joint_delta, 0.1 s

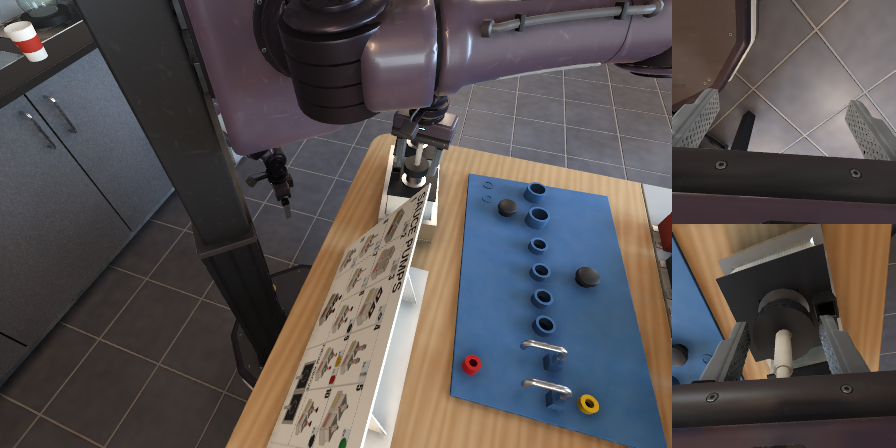R joints 96 23 -111 127 -71 -6 149, 300 -61 962, 0 0 -100, -68 73 0, 60. L joints -37 4 16 67 -15 -30 -3, 60 330 544, 0 0 -100, 0 100 0, 110. Torso joints 814. Base. Camera -48 -532 1478, 20 59 -78, 93 -36 -3

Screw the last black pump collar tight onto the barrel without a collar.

R503499496503503495453500 B500500500
